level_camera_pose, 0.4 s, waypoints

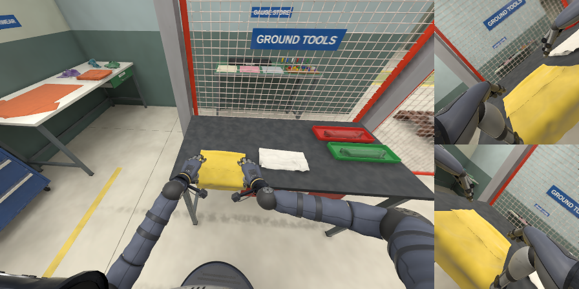R 121 594 395, -8 88 47, -16 -48 86, 96, tips 15 -12 123, 21 104 125, 4 106 126, -13 107 121, -28 105 102. L -82 595 414, 15 88 45, -27 48 -84, 96, tips 15 12 123, 21 -106 124, 4 -106 126, -13 -107 121, -28 -104 102. Base. Head 5 45. Camera 1510, 0 71 71, 100 0 0
R530649349492588547484452586096t500500500i500500500m500500500r500500500l500500500 L480649354515588545473548416096t500500500i500500500m500500500r500500500l500500500 B500500500 E500500

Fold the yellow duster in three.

R531651362496597523485477596095i500502500m500499500 L481651368507597522472523407096i500500499
